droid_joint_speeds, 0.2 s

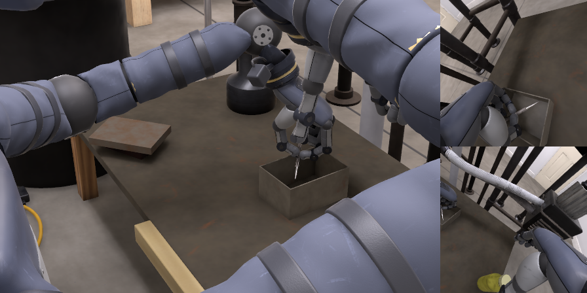R joints 115 11 -81 100 -102 98 -93, 493 52 308, 0 0 -100, 100 0 0, 96, tips 15 -12 123, 21 106 124, 4 106 125, -13 107 122, -28 104 102. L joints 59 46 -40 75 72 -81 -22, 631 335 71, -14 9 -99, -78 61 16, 0, tips 18 -36 106, 19 -52 108, 6 -43 68, -10 -41 61, -21 -41 55. Torso joints 13. Camera 46 -516 683, 40 77 -50, 88 -47 -2

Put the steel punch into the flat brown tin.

[0.00, 0.00, 0.00, 0.00, 0.00, 0.00, 0.00, 0.00, 0.000, 0.000, 0.000, 0.000, 0.000, 0.000, 0.000, 0.000, 0.000, 0.000, 0.000, 0.000, 0.000, 0.000, 0.000, -0.14, -0.04, -0.02, -0.05, -0.05, 0.16, -0.05, 1.00, 0.000, 0.000, 0.000, 0.000, 0.000, 0.000, 0.000, 0.000, 0.000, 0.000, 0.000, 0.000, 0.000, 0.000, 0.000, 0.000]
